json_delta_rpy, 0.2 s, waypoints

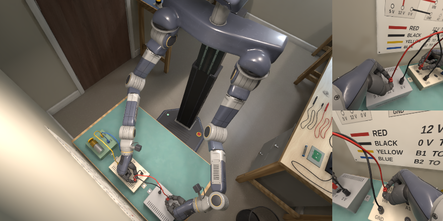R 640 25 884, 10 66 -74, 99 -11 3, 0, tips 15 37 124, 16 60 126, 7 44 67, -10 41 60, -21 41 54. L 626 219 905, -6 -66 -75, -99 11 -3, 2, tips 15 -33 124, 16 -56 126, 6 -44 67, -10 -41 59, -21 -41 54. Base. Camera 704 167 1819, -45 -22 -87, -56 82 8

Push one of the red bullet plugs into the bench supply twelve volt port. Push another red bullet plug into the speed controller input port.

{"right": {"position": {"x": -0.2, "y": 0.2, "z": -5.3}, "grip": 0.01, "thumb": {"thumb_x": 0.9, "thumb_y": 6.2, "thumb_z": -1.9}, "index": {"index_x": 1.1, "index_y": -6.7, "index_z": -1.9}, "middle": {"middle_x": 0.0, "middle_y": 0.0, "middle_z": 0.2}, "ring": {"ring_x": -0.1, "ring_y": -0.1, "ring_z": 0.1}, "little": {"little_x": 0.4, "little_y": 0.1, "little_z": 0.0}}, "left": {"position": {"x": -0.1, "y": 0.2, "z": -6.3}, "grip": 0.00, "thumb": {"thumb_x": 0.8, "thumb_y": -5.3, "thumb_z": -1.3}, "index": {"index_x": 0.8, "index_y": 5.3, "index_z": -1.7}, "middle": {"middle_x": 0.0, "middle_y": 0.0, "middle_z": 0.1}, "ring": {"ring_x": -0.1, "ring_y": -0.3, "ring_z": -0.4}, "little": {"little_x": -0.2, "little_y": -0.4, "little_z": -0.7}}, "base": {"forward": 0.1, "left": 0.0, "turn_left": 0.0}}
